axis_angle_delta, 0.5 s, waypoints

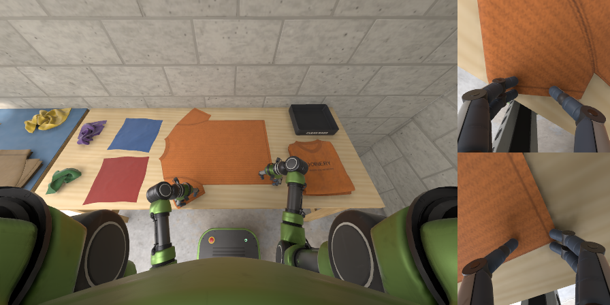R 426 -226 19, 0 0 -100, -37 -93 0, 50, tips 0 -34 146, 12 33 147, -12 33 147. L 322 210 19, 0 0 -100, 54 -84 0, 49, tips 0 34 145, 12 -33 146, -12 -33 146. Base. Head 0 58. Camera 100 0 832, 53 0 -85, 0 -100 0

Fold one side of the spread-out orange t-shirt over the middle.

right position: 0.4 0.2 -0.4; rotation: -0.44 0.40 0.80 0.3; gripper: 5.0; thumb: 0.0 -0.1 0.0; index: 0.0 -0.1 0.0; middle: 0.0 0.0 0.0
left position: 0.2 0.0 -0.4; rotation: -0.05 0.65 -0.75 0.7; gripper: 5.0; thumb: 0.0 0.0 0.0; index: 0.0 0.0 0.0; middle: 0.0 -0.1 0.1
base: 0.0 0.0 0.0
